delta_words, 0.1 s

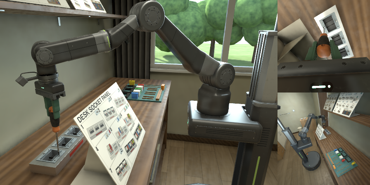R -314 316 695, 0 100 0, -82 0 57, 31. Base. Camera 541, 0 32 95, 100 0 0

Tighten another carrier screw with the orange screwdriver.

R left 1 up 1 away 1 ccw 28 close 9 B500500500
